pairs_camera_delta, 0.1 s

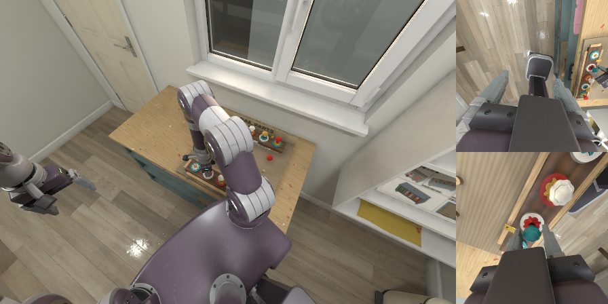R -109 97 905, -1 54 84, 21 83 -52, 43. L -451 132 498, 0 54 84, 73 -57 37, 94. Base. Head -43 57. Camera 903, 0 -54 -84

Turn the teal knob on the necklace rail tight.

R: position x=+0 y=+0 z=+0 rotation rx=+0.0 ry=-15.1 rz=-23.6 | L: position x=+0 y=+0 z=+0
